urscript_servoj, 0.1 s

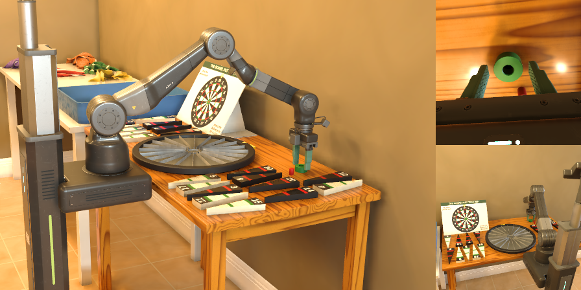R joints 10 65 50 0 65 -10, 713 -184 27, 0 0 -100, 0 -100 0, 60. Torso joints 446. Base. Camera -553 -1919 700, 45 85 -28, 88 -47 2
servoj([0.1792, 1.1416, 0.8713, 0.0009, 1.1305, -0.1801])
rq_move(116)
set_torso([0.446])
set_base([0.000, 0.000, 0.0000])

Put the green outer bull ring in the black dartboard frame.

servoj([0.1784, 1.1379, 0.8798, -0.0016, 1.1185, -0.1782])
rq_move(176)
set_base([0.000, 0.000, -0.0001])
